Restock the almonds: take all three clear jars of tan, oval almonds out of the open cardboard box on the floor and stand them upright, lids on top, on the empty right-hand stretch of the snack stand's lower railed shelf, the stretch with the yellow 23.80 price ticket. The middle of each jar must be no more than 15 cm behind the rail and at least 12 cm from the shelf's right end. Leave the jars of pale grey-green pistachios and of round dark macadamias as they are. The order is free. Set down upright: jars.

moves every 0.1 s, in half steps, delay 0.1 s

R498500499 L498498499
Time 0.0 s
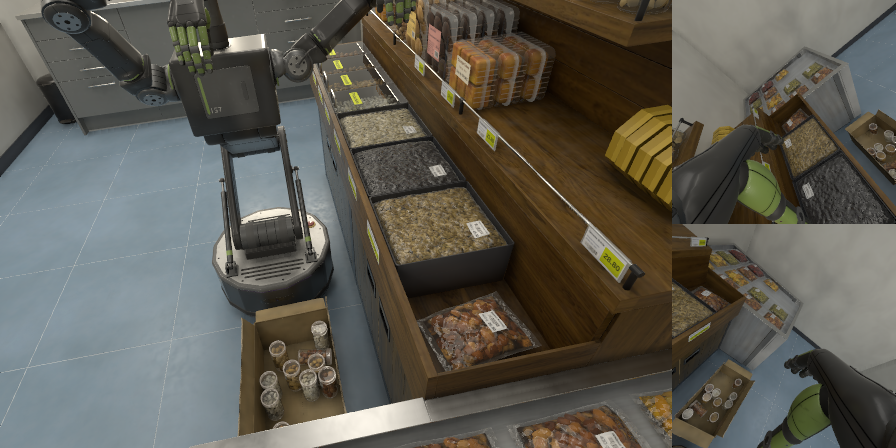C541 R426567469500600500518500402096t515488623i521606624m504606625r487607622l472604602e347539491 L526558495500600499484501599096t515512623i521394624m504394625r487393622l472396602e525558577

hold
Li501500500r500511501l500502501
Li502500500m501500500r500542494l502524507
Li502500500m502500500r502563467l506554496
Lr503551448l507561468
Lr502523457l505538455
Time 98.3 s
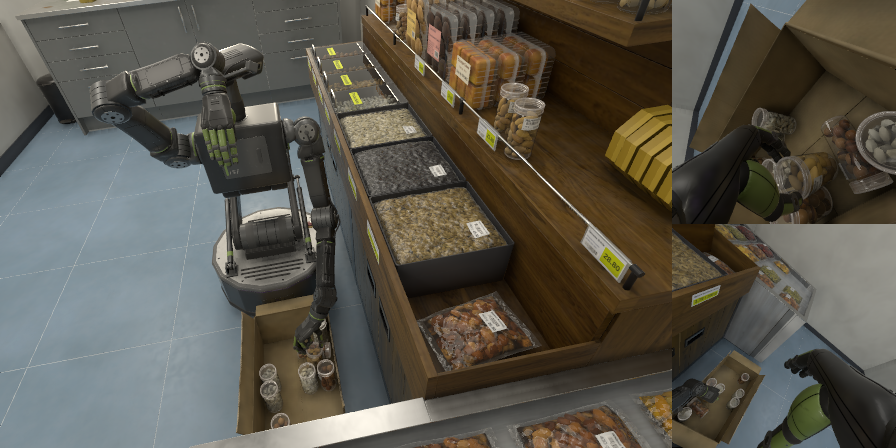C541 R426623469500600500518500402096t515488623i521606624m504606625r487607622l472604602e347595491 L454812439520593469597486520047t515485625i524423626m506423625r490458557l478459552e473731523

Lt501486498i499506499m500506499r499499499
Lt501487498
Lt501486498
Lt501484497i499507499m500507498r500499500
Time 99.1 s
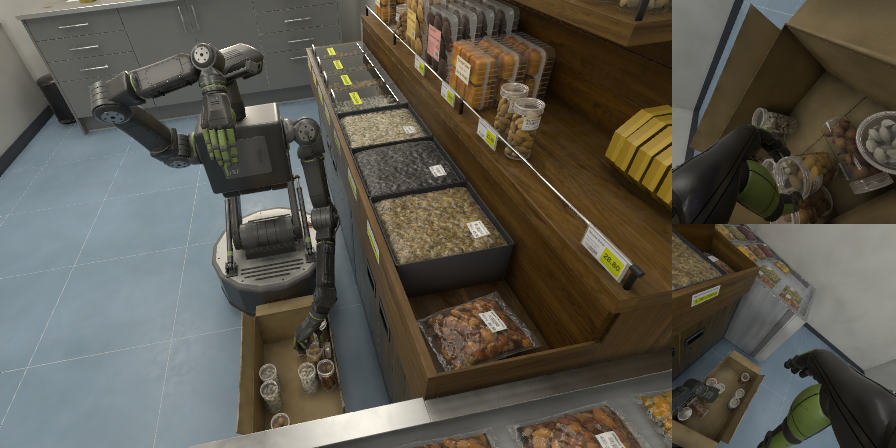C541 R426623469500600500518500402096t515488623i521606624m504606625r487607622l472604602e347595491 L454812439520593469597486520047t515485625i524422625m506422625r490457556l478458551e472731523

hold
Lt501481497
Lt501482497
hold
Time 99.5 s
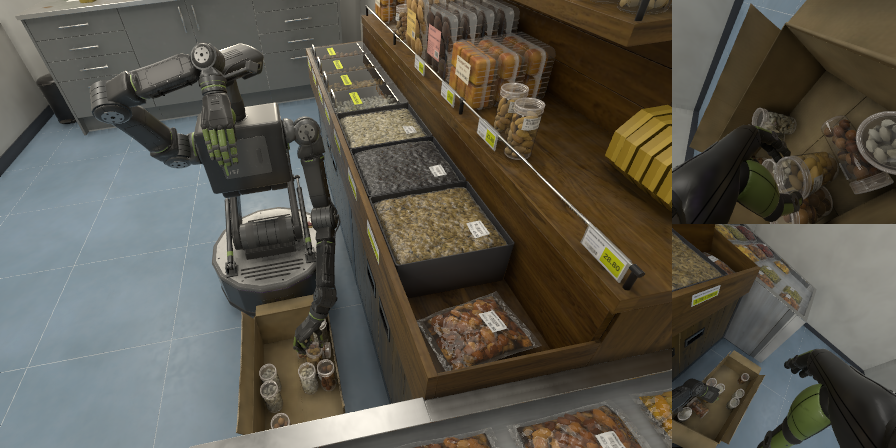C541 R426623469500600500518500402096t515488623i521606624m504606625r487607622l472604602e347595491 L454812439520593469597486520047t515485625i524422626m506423625r490457556l478458551e472731523

hold
hold
hold
Lt501483497i499508499m500508498
hold
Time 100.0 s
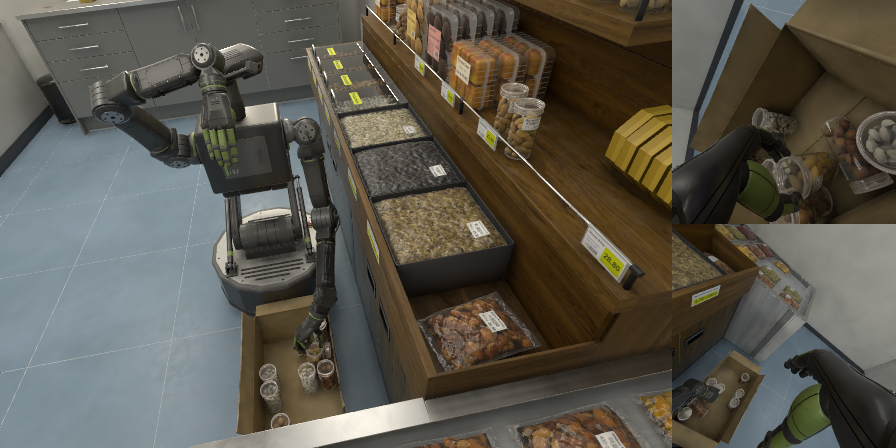C541 R426623469500600500518500402096t515488623i521606624m504606625r487607622l472604602e347595491 L454812439520593469597486520047t515485625i524423626m506423625r490457556l478458551e472731523

hold
R499496502 L500494500
R499488502e500490500 L500486500e499490502
R500478500e500480500 L501478503e500478500
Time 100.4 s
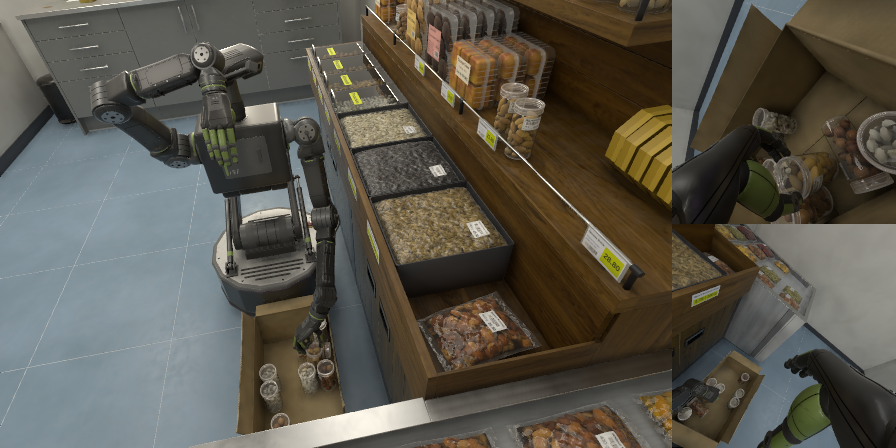C541 R426623469500600500518500402096t515488623i521606624m504606625r487607622l472604602e347595491 L454811439520593469597486520047t515485625i524422626m506423625r490457556l478458551e473731523

R500470500e500470500 L500468500e498468499
R500462500e500464500 L500462500e500462500
R499452502e502458501 L498452499e501460503
R499446502e501456503 L500446500e502460505
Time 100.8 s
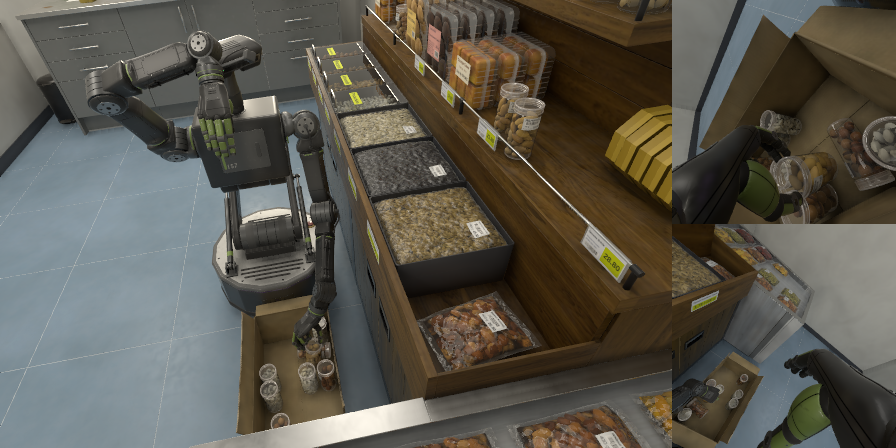C541 R426615469500600500518500402096t515488623i521606624m504606625r487607622l472604602e347589491 L454804439520593469597486520047t515485625i524422626m506423625r490457556l478458551e472725523

R499450502e501458503 L499450502e502460505
R500456500e500460500 L499456502e502460501
R500460500e500460500 L500458500e500458500
R500460500e500460500 L501456498e501458498
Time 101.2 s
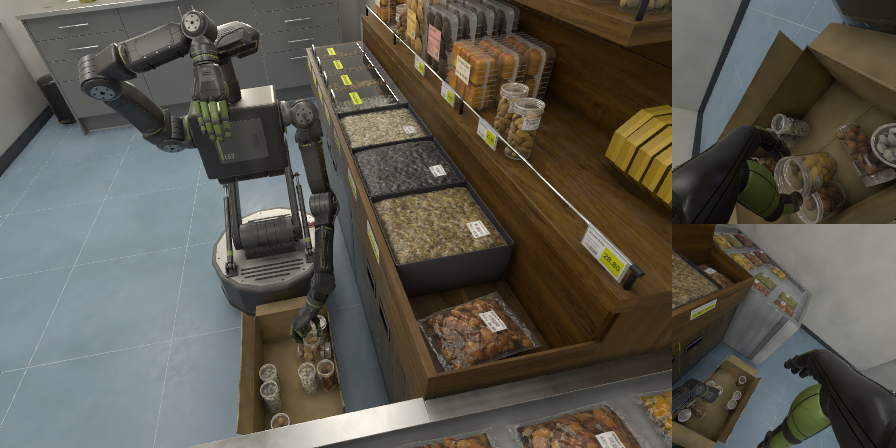C541 R426604469500600500518500402096t515488623i521606624m504606625r487607622l472604602e347577492 L454792439520593469597486520047t515485625i524422626m506423625r490457556l478458551e473714524

R499456502e500458500 L501454498e500458500
R499458502e498458499 L500458500e500458500
R497458501e498458499 L499458502e500458500
R498458499e498458499 L500456500e500458500
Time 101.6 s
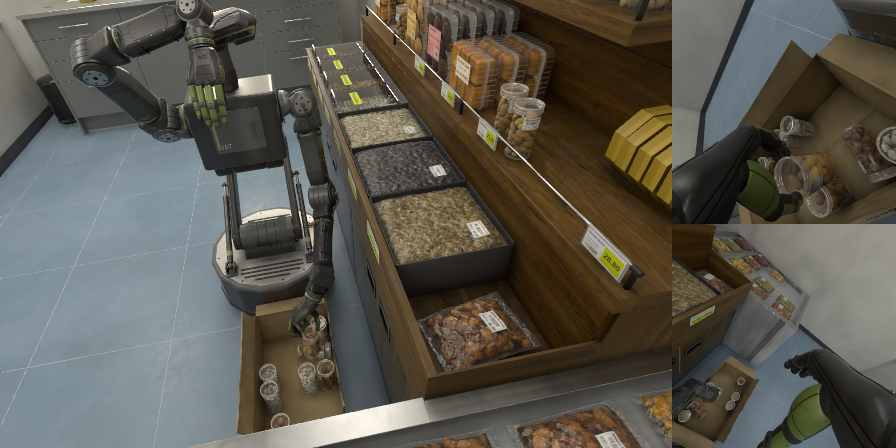C541 R426596469500600500518500402096t515488623i521606624m504606625r487607622l472604602e348570492 L454784439520593469597486520047t515485625i524422626m506423625r490457556l478458551e473707524

R500454500e500458500 L500454500e500458500
R499456502e500458500 L500454500e500458500
R499458502e500458500 L499456502e500460500
R499458502e500458500 L499458502e500458500
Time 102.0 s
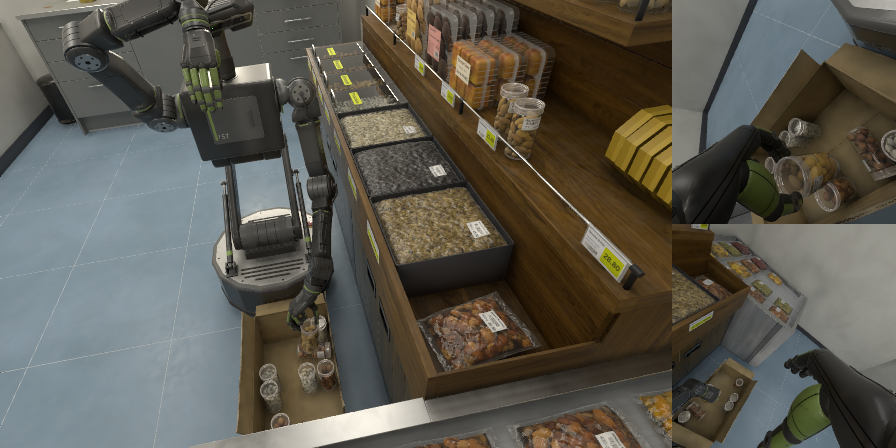C541 R426586469500600500518500402096t515488623i521606624m504606625r487607622l472604602e347561492 L454774439520593469597486520047t515485625i524422626m506423625r490457556l478458551e473697524

R499456502e500458500 L500456500e500458500
R499460502e498460499 L501458498e499458497
R499458502e500460500 L500456500e501458498
R498458499e500458500 L499456502e500458500
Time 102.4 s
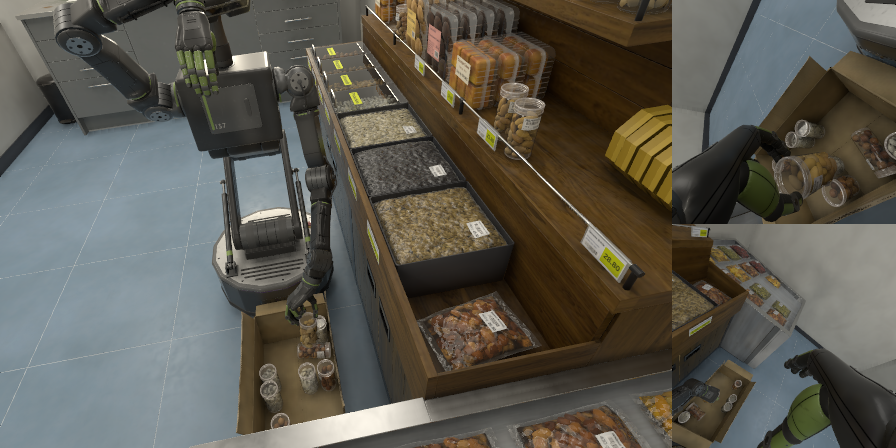C541 R426577469500600500518500402096t515488623i521606624m504606625r487607622l472604602e347551492 L454766439520593469597486520047t515485625i524422626m506423625r490457556l478458551e473688524

R499458502e500458500 L499458502e498458499
R499462502e498460499 L498462499e497456497
R499470502e497462497 L500468500e497458492
R499480502e497474497 L500478500e498470495
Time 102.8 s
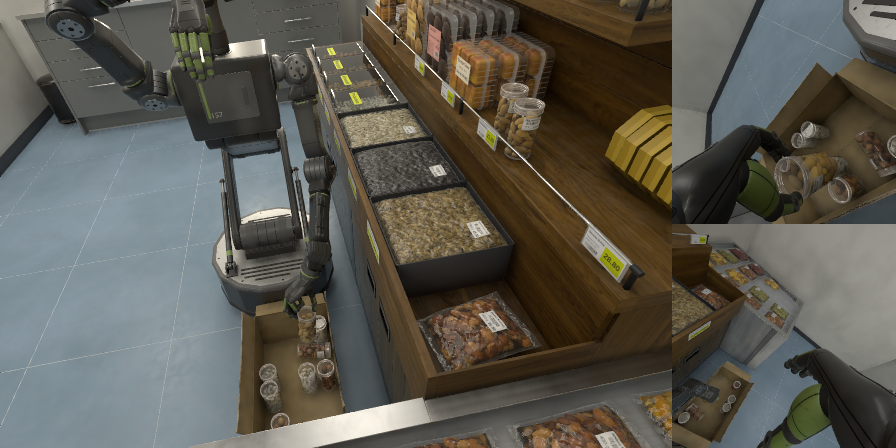C541 R426569469500600500518500402096t515488623i521606624m504606625r487607622l472604602e347542492 L454757439520593469597486520047t515485625i524422626m506423625r490457556l478458551e473679524

R499490502
L499496502
hold
hold
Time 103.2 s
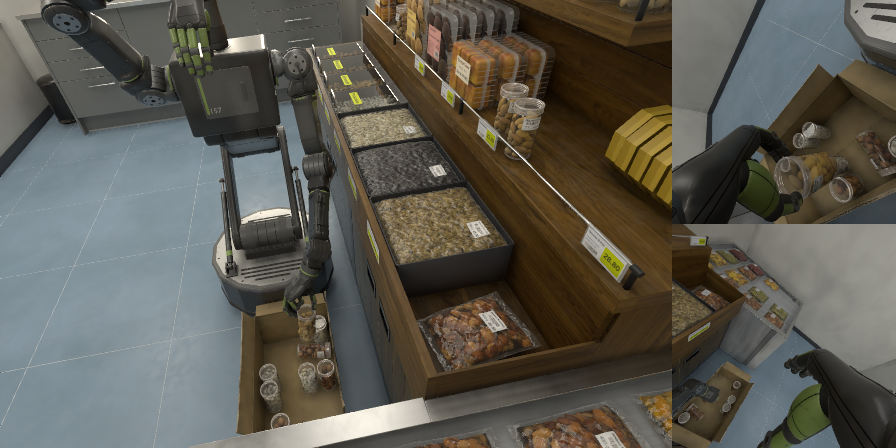C541 R426567469500600500518500402096t515488623i521606624m504606625r487607622l472604602e347539491 L454756439520593469597486520047t515485625i524422626m506423625r490457556l478458551e472675523

hold
hold
hold
R499494502 L499492502
R499484502e500488500 L499484502t502482497e500488500
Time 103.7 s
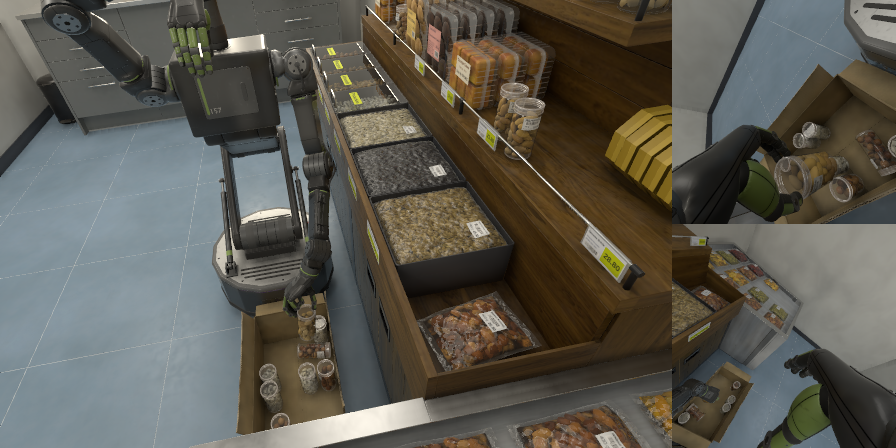C541 R426567469500600500518500402096t515488623i521606624m504606625r487607622l472604602e347539491 L454755439520593469597486520047t515485625i524422626m506423625r490457556l478458551e472675523

R499474502e498474499 L500476500e499474497
R499466502e498466499 L499464497e500464496
R497460501e500462500 L497456501e500462500
R497450501e501458503 L499448502e502460505
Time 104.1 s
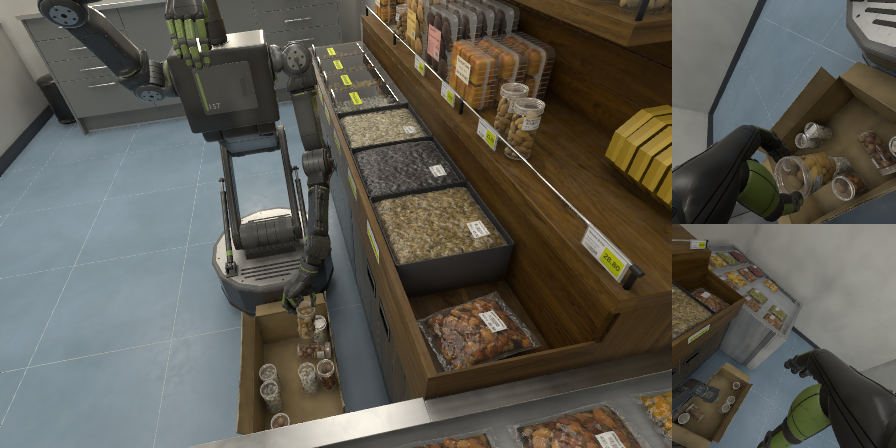C541 R426562469500600500518500402096t515488623i521606624m504606625r487607622l472604602e347534491 L454751439520593469597486520047t516485625i524422626m506423625r490457556l478458551e472670523

R498444504e503456503 L501446503e504460506
R500452504e502458501 L500452500e502460501
R499458502e500460500 L500456500e501458498
R499460502e500460500 L500456500e498458499
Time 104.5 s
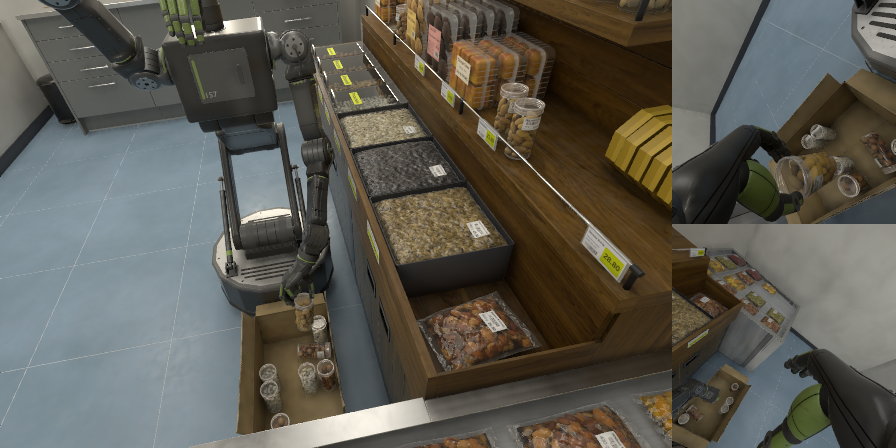C541 R426551469500600500518500402096t515488623i521606624m504606625r487607622l472604602e347525492 L454740439520593469597486520047t516485625i524422626m506423625r490457556l478458551e473661524

R499456502e500458500 L500456500t501481497e500458500
R498456504e500458500 L497456501e500458500
R498456504e499458502 L499454502e500458500
R498454504e500458500 L499452502e500458500
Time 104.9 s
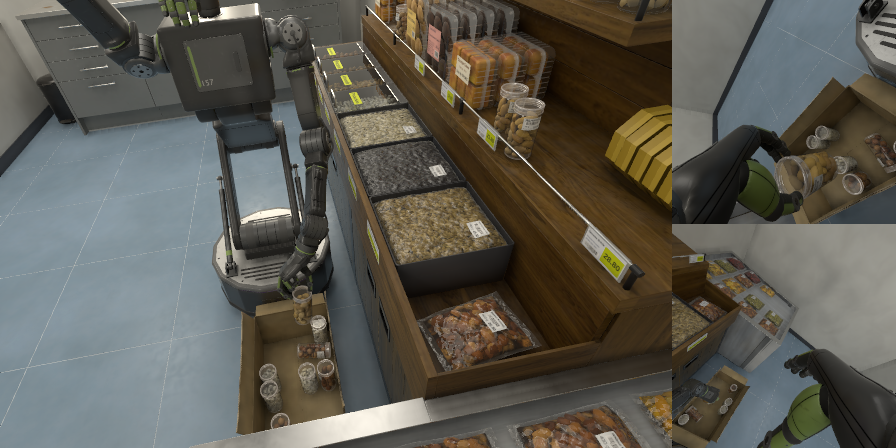C541 R426542469500600500518500402096t515488623i521606624m504606625r487607622l472604602e347516492 L454731439520593469597486520047t516485625i524422626m506423625r490457556l478458551e473652524

R499454502e500458500 L500454500t500482497e500458500
R499460502e500460500 L500458500e501458498
R499460502e498460499 L500458500e501460498
R497456501e500460500 L499456502e500460500
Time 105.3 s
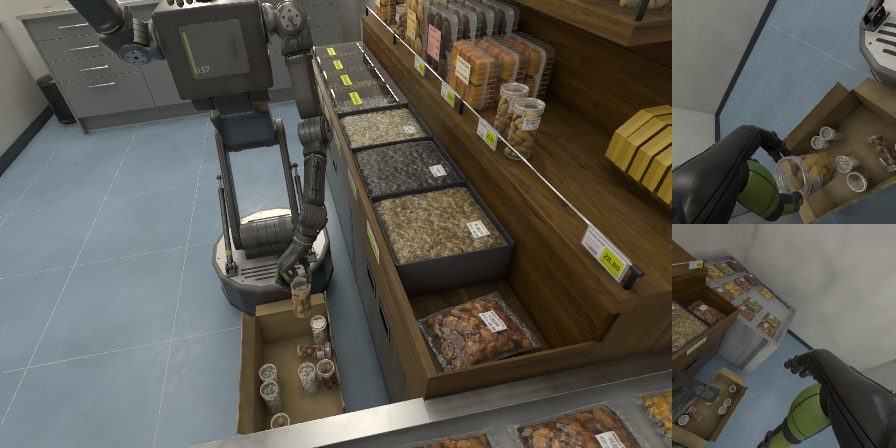C541 R426533469500600500518500402096t515488623i521606624m504606625r487607622l472604602e347506492 L454721439520593469597486520047t516485625i524422626m506423625r490457556l478458551e473643524

R497456503e500460500 L499456502e500460500
R498460504e498460499 L499458502e498460499
R498460504e500460500 L499456502e499458497
R499456502e500458500 L499454502e501458498
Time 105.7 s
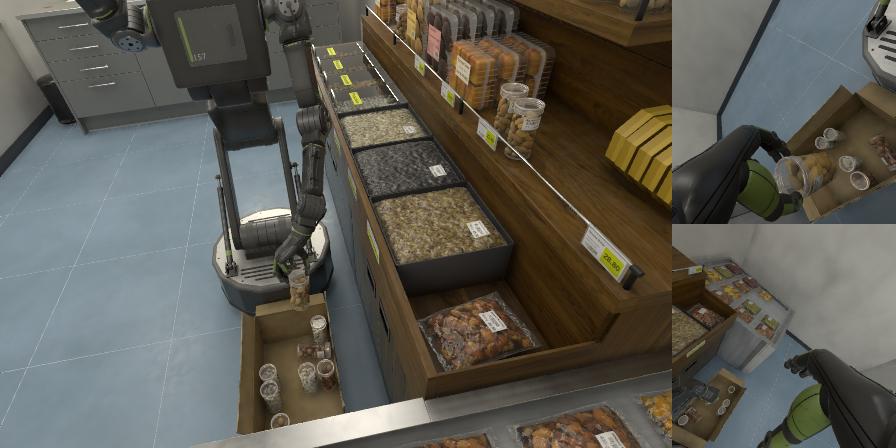C541 R426523469500600500518500402096t515488623i521606624m504606625r487607622l472604602e347495492 L454711439520593469597486520047t515485625i524422626m506423625r490457556l478458551e473632524

R499456502e501458498 L499456502t501483497e501458498
R498458504e501460498 L499458502e499458497
R498464504e499462497 L500462500e498458495
R499470502e497464497 L500468500e496456490
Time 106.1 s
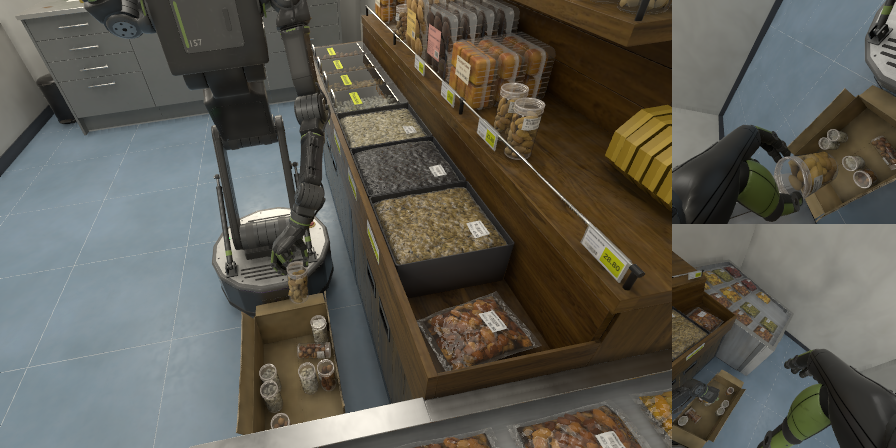C541 R426515469500600500518500402096t515488623i521606624m504606625r487607622l472604602e347488492 L454703439520593469597486520047t515485625i524422626m506423625r490457556l478458551e473625524

R499480502e499476497 L499478502e497470492
hold
hold
hold
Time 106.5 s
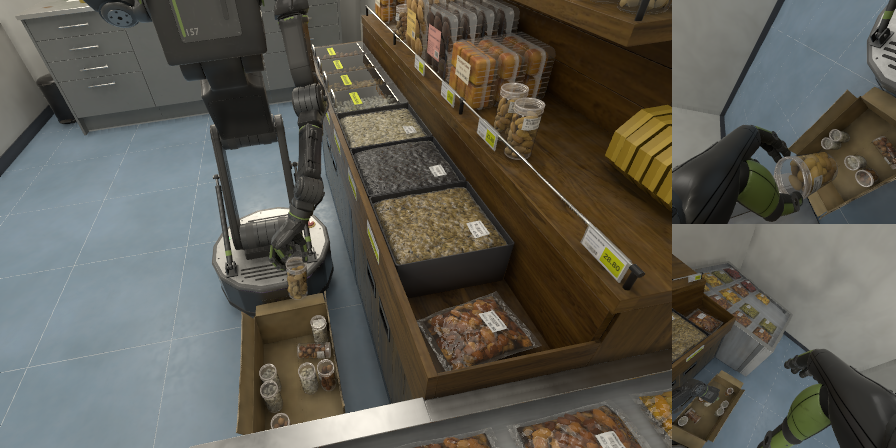C541 R426511468500600500518500402096t515488623i521606624m504606625r487607622l472604602e347483491 L454699439520593469597486520047t515485625i524422626m506423625r490457556l478458551e472619523

hold
R498496504
hold
hold
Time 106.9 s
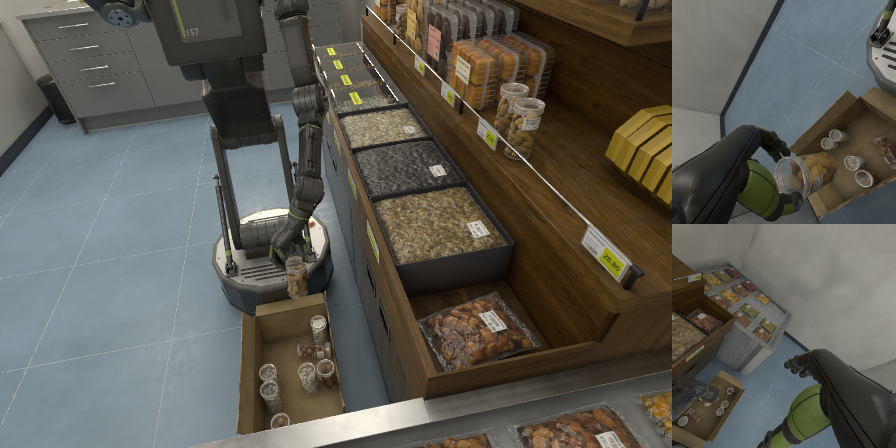C541 R426511469500600500518500402096t515488623i521606624m504606625r487607622l472604602e347483491 L454699439520593469597486520047t515485625i524422626m506423625r490457556l478458551e472619523

hold
hold
L496474500
L491452496501496498500
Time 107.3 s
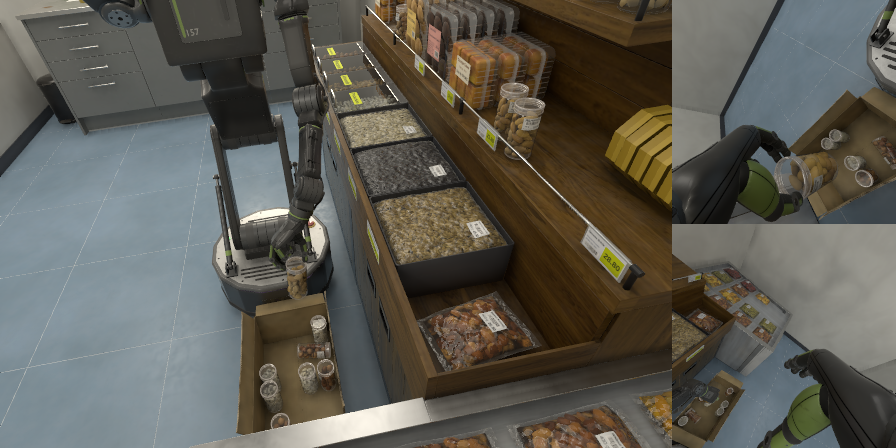C541 R426511469500600500518500402096t515488623i521606624m504606625r487607622l472604602e347483491 L454699439520593469597486520047t515485625i524422626m506423625r490457556l478458551e472619523

L482434491501488498500e518502514
L470422488501480498500e529498508
L461416484500472500500e527494498
L460414482500466500500e522490488
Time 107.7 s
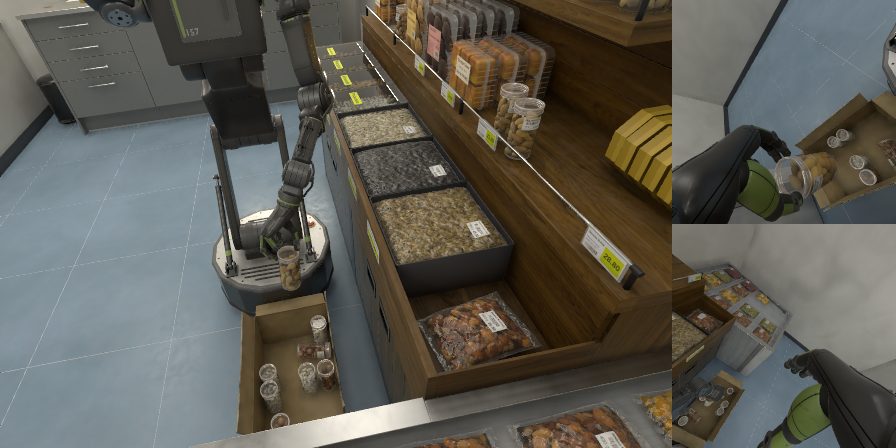C541 R426511469500600500518500402096t515488623i521606624m504606625r487607622l472604602e347483491 L449684437524593471594486531047t515485625i524422626m506423625r490457556l478458551e476619527

L476416479500464500500e523488481
L495422481500464500500t499507501i500497500m500497501r500503510l501503508e526486478
L513428484500464500500m500495502e525486482
L515442489500472500500e512490487
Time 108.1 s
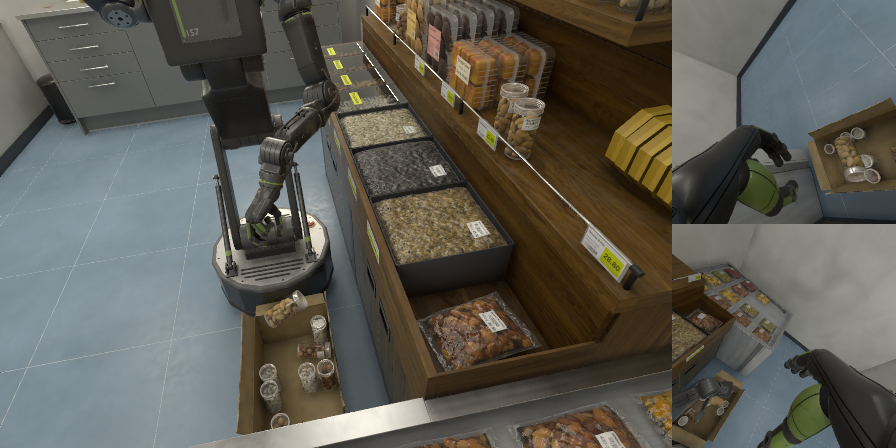C541 R426511469500600500518500402096t515488623i521606624m504606625r487607622l472604602e347483491 L445666433530593478583486554032t516474623i523428625m506428624r490459561l479460555e482617524

L509472495500486500500r500500502
Lr500500501l500500501
hold
L499498502
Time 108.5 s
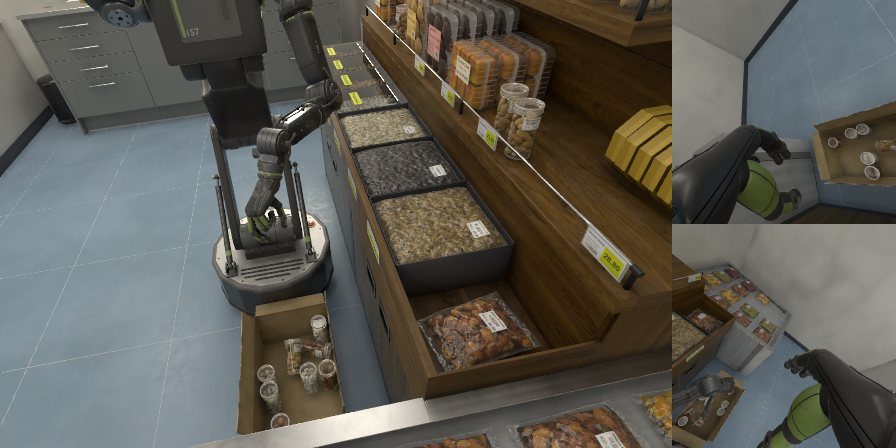C541 R426511469500600500518500402096t515488623i521606624m504606625r487607622l472604602e347483491 L447661432531593481577486562041t515481624i523425625m506425625r490460566l479461559e483616522

hold
hold
hold
hold
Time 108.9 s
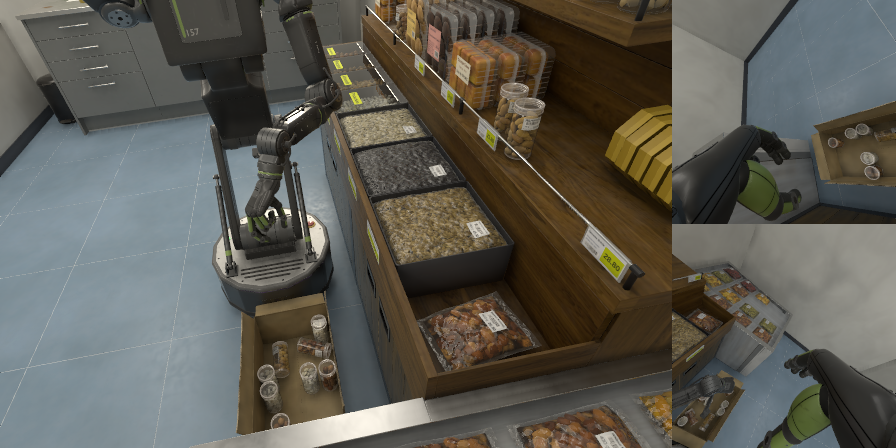C541 R426511469500600500518500402096t515488623i521606624m504606625r487607622l472604602e347483491 L447661432531593481577486562041t515481624i523425625m506425625r490460566l478461560e483616522

hold
hold
hold
hold
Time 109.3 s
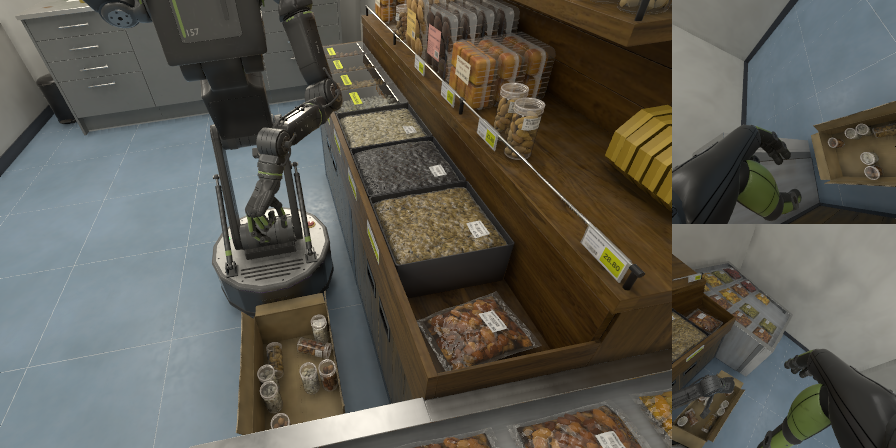C541 R426511469500600500518500402096t515488623i521606624m504606625r487607622l472604602e347483491 L447661432531593481578486562041t515481624i523425625m506425625r490460566l478461560e483616522

hold
hold
hold
hold
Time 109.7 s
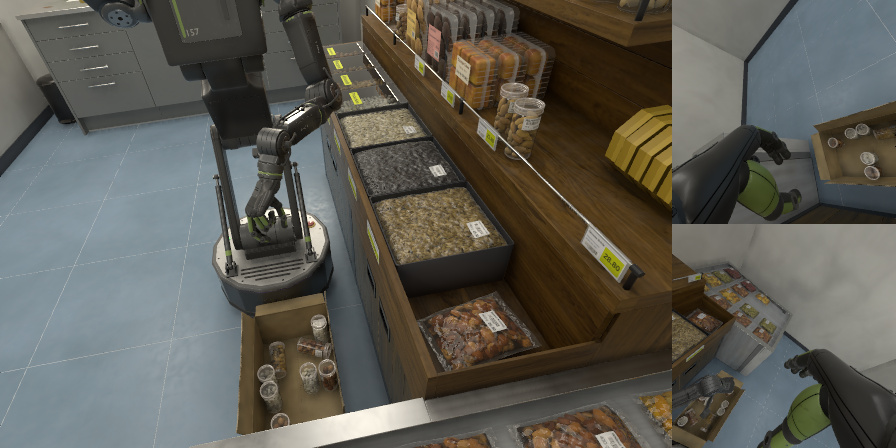C541 R426511469500600500518500402096t515488623i521606624m504606625r487607622l472604602e347483491 L447661432531593481578486562041t515481624i523425625m506425625r490460566l478461560e483616522

hold
hold
hold
hold
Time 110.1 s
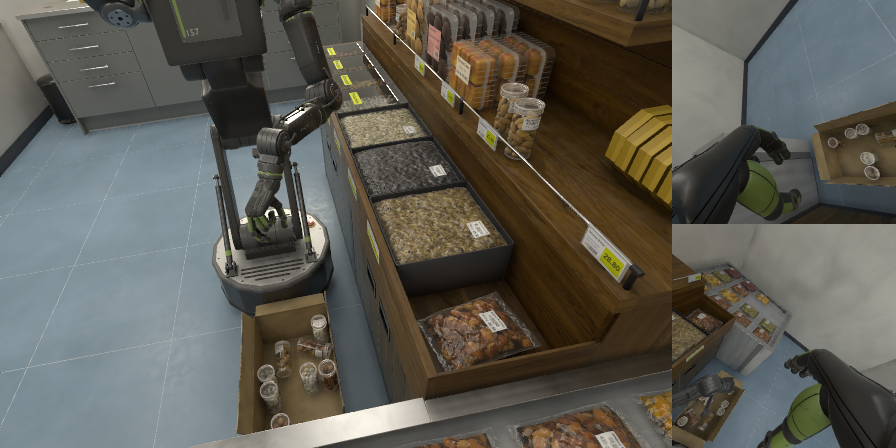C541 R426511469500600500518500402096t515488623i521606624m504606625r487607622l472604602e347483491 L447661432531593481578486562041t515481624i523425625m506425625r490460566l478461560e483616522

hold
hold
hold
hold
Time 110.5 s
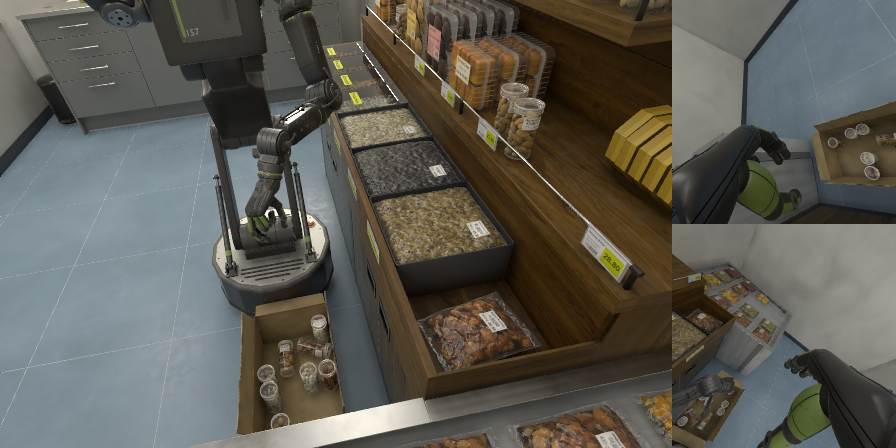C541 R426511469500600500518500402096t515488623i521606624m504606625r487607622l472604602e347483491 L447661432531593481578486562041t515481624i523425625m506425625r490460566l478461560e483616522

hold
hold
hold
hold
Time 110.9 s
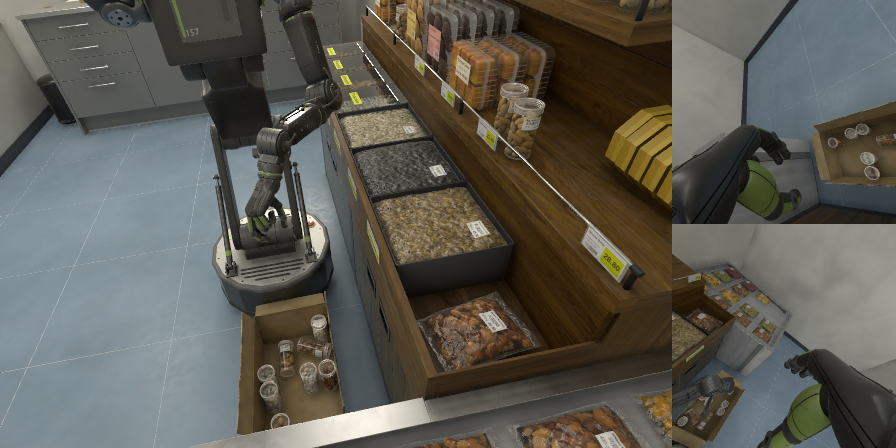C541 R426511469500600500518500402096t515488623i521606624m504606625r487607622l472604602e347483491 L447661432531593481578486562041t515481624i523425625m506425625r490460566l478461560e483616522

hold
hold
hold
hold
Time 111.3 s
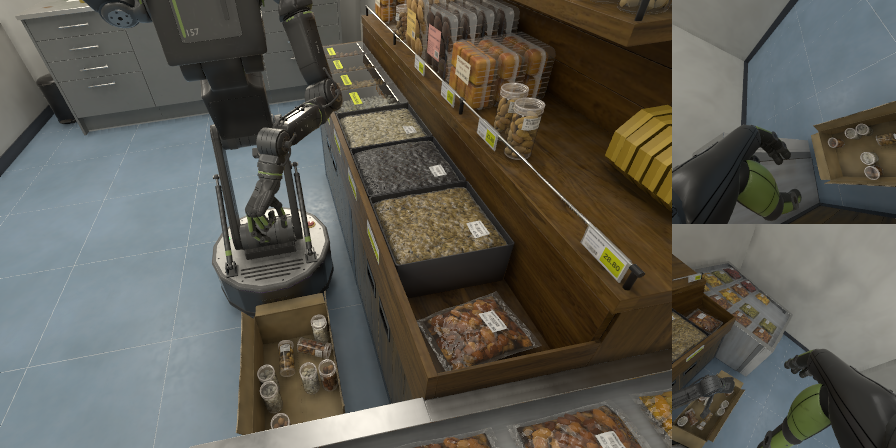C541 R426511469500600500518500402096t515488623i521606624m504606625r487607622l472604602e347483491 L447661432531593481578486562041t515481624i523425625m506425625r490460566l478461560e483616522

hold
hold
hold
hold
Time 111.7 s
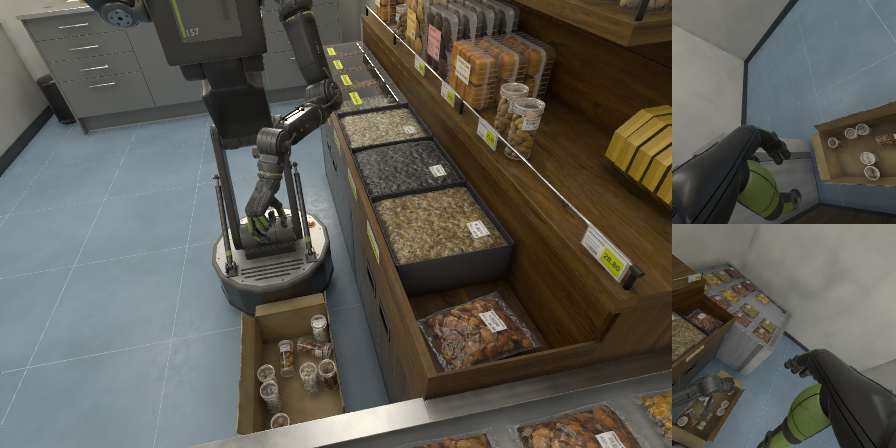C541 R426511469500600500518500402096t515488623i521606624m504606625r487607622l472604602e347483491 L447661432531593481578486562041t515481624i523425625m506425625r490460566l478461560e483616522

hold
hold
hold
hold
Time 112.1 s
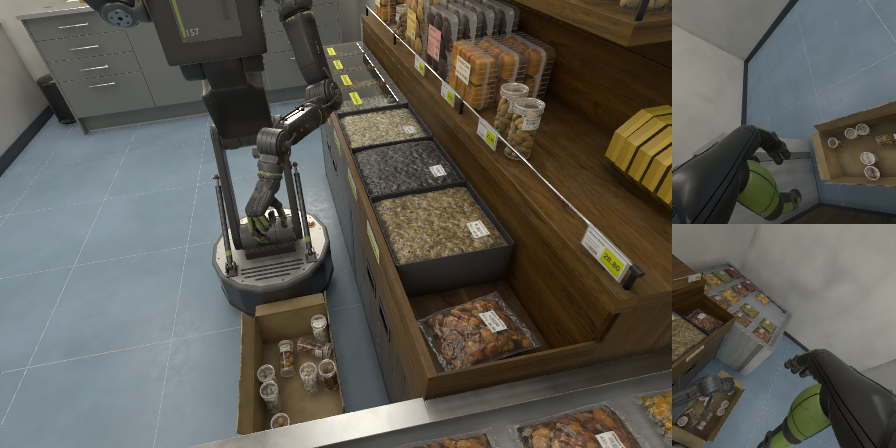C541 R426511469500600500518500402096t515488623i521606624m504606625r487607622l472604602e347483491 L447661432531593481578486562041t515481624i523425625m506425625r490460566l478461560e483616522

hold
hold
hold
hold
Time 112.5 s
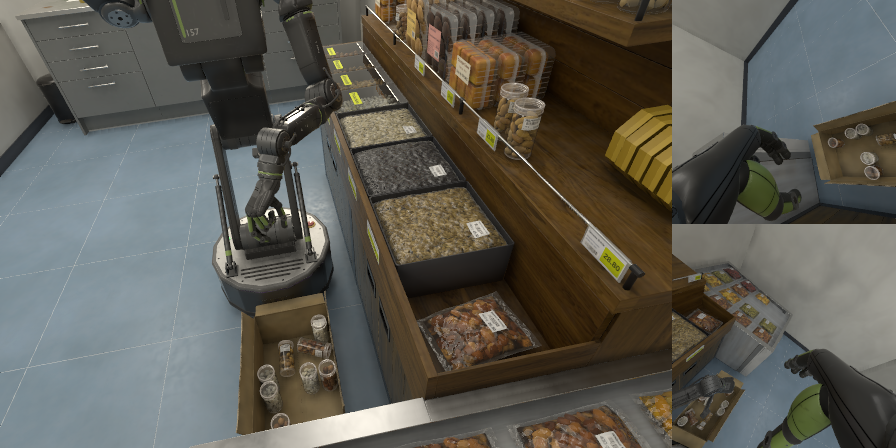C541 R426511469500600500518500402096t515488623i521606624m504606625r487607622l472604602e347483491 L447661432531593481578486562041t515481624i523425625m506425625r490460566l478461560e483616522

hold
hold
hold
hold
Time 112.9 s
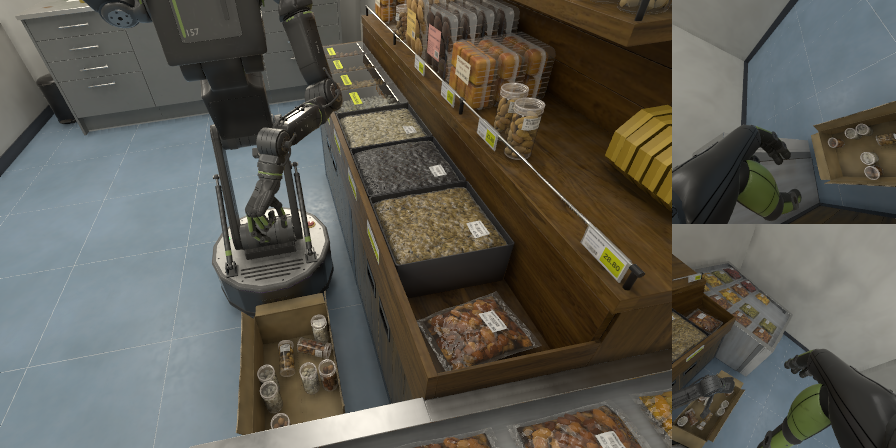C541 R426511469500600500518500402096t515488623i521606624m504606625r487607622l472604602e347483491 L447661432531593481578486562041t515481624i523425625m506425625r490460566l478461560e483616522

hold
hold
hold
hold
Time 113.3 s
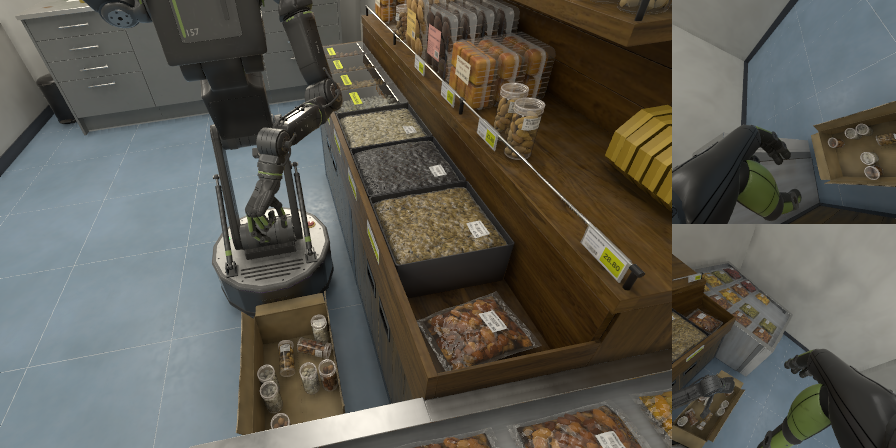C541 R426511469500600500518500402096t515488623i521606624m504606625r487607622l472604602e347483491 L447661432531593481578486562041t515481624i523425625m506425625r490460566l478461560e483616522

hold
hold
hold
hold
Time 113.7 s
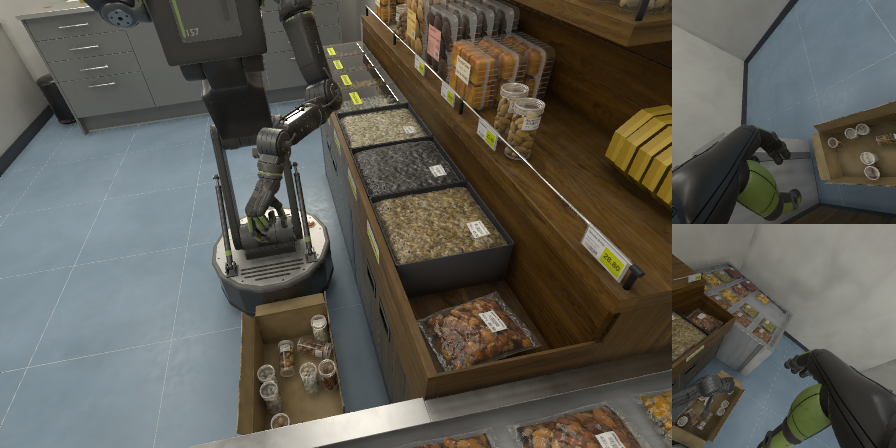C541 R426511469500600500518500402096t515488623i521606624m504606625r487607622l472604602e347483491 L447661432531593481578486562041t515481624i523425625m506425625r490460566l478461560e483616522

hold
hold
hold
hold
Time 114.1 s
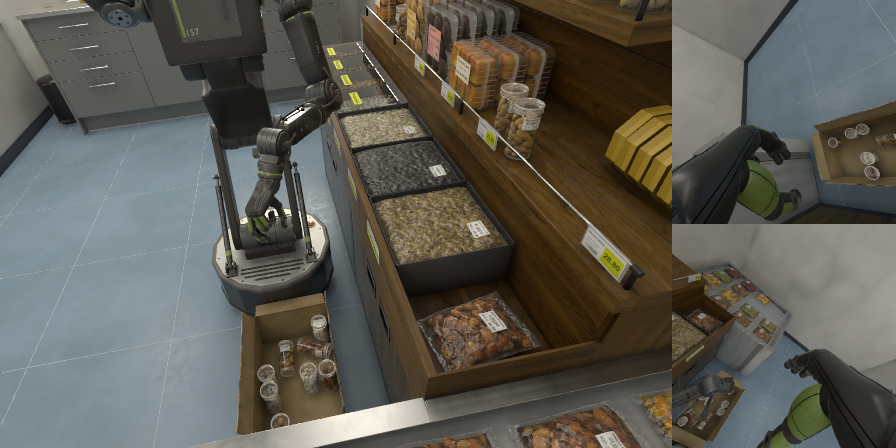C541 R426511469500600500518500402096t515488623i521606624m504606625r487607622l472604602e347483491 L447661432531593481578486562041t515481624i523425625m506425625r490460566l478461560e483616522

hold
hold
hold
L502500496498498499500
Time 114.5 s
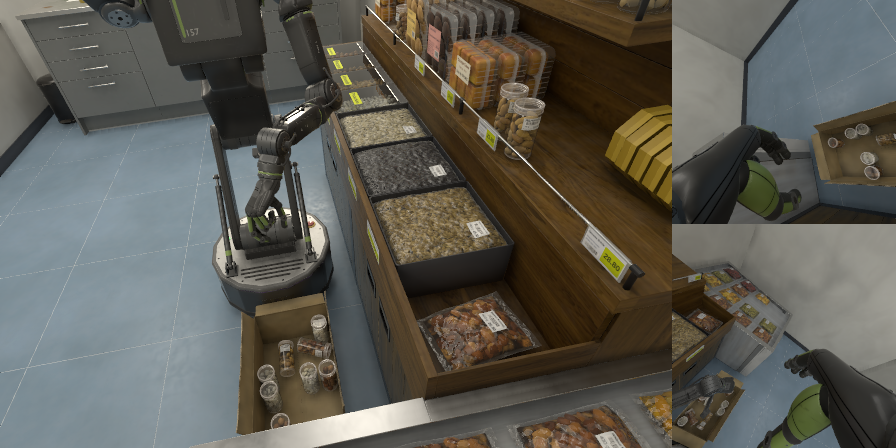C541 R426511469500600500518500402096t515488623i521606624m504606625r487607622l472604602e347483491 L447661432531593481578486562041t515481624i523425625m506425625r490460566l478461560e483616522

L509510484492492499500
L521524470484484498500
L531538461478480495500e473512508
L536546459473480491500e463514511
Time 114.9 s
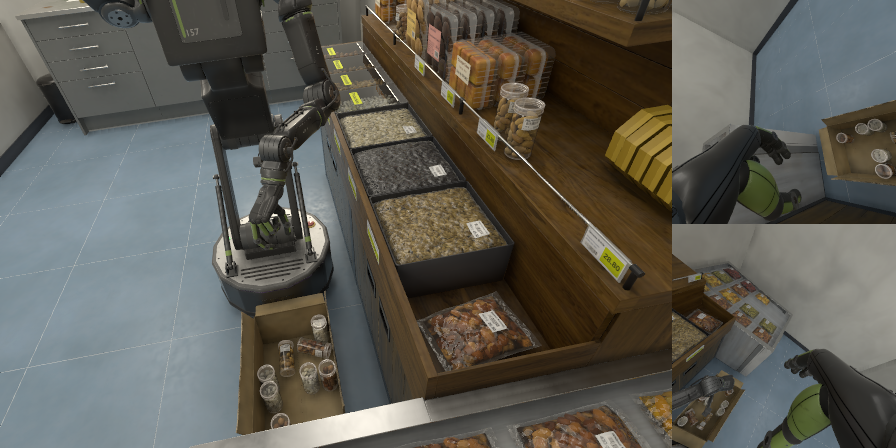C541 R426511469500600500518500402096t515488623i521606624m504606625r487607622l472604602e347483491 L452666425535590475570492571041t515481624i523425625m506425625r490460566l478461560e480617523

L533552466470482490500e462514515
L527556476470488490500e461514516
L517556490474494489500e462512515
L506550500480500492500e466510514
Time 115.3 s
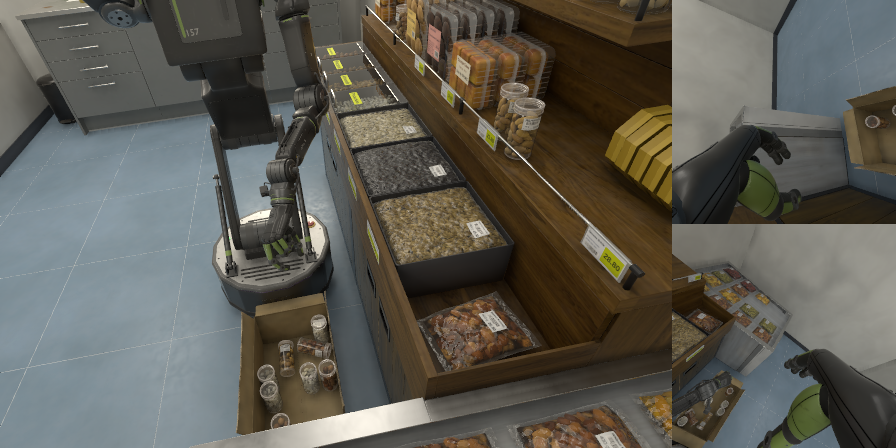C541 R426511469500600500518500402096t515488623i521606624m504606625r487607622l472604602e347483491 L458677419543582463563501578041t515481624i523425625m506425625r490460566l478461560e474619525

L495540507485504494500e471508512
L493526508489504495500e482504508
L495512507
hold
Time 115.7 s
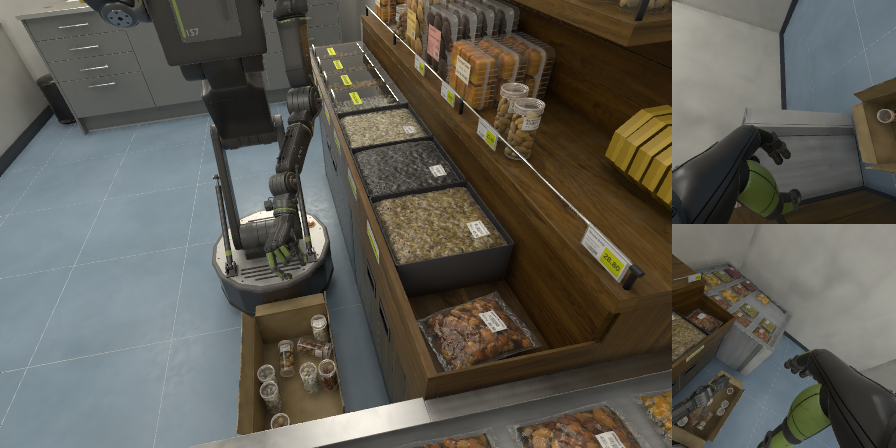C541 R426511469500600500518500402096t515488623i521606624m504606625r487607622l472604602e347483491 L457684419546576455564507576041t515481624i523425625m506425625r490460566l478461560e468621528

hold
hold
hold
R498502504 L500500500
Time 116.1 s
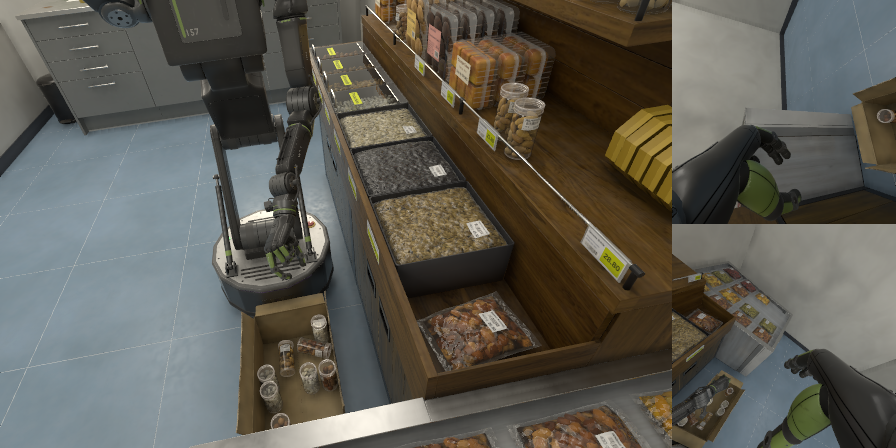C541 R426511469500600500518500402096t515488623i521606624m504606625r487607622l472604602e347483491 L457685419546576455564507576041t515481624i523425625m506425625r490460566l478461560e467621528

R498508504e501512498 L500508500e501510498
R499518502e502522501 L499518502e500522500
R499528502e502532501 L501528503e502532501
R500536504e501538498 L499534502e501538498
